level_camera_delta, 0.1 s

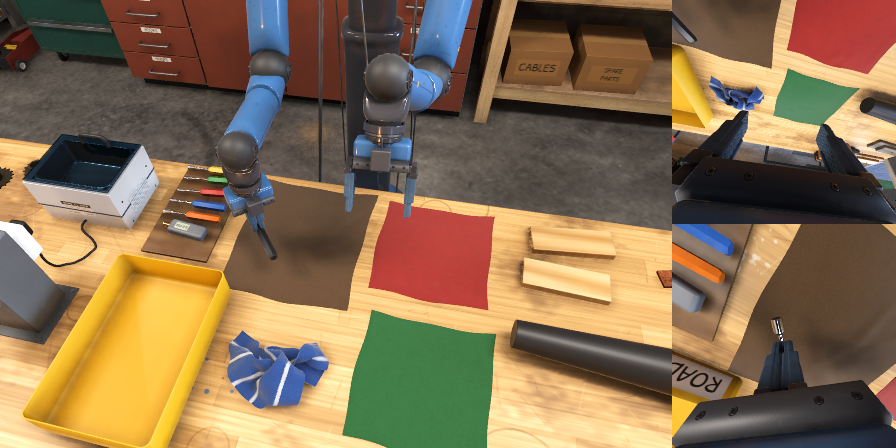R -216 842 681, 0 100 0, 89 0 45, 5. L 49 655 562, -8 88 -46, 99 0 -16, 94. Camera 1799, -3 78 62, 100 4 0

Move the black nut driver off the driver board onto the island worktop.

R511504498500482500495 L500500500
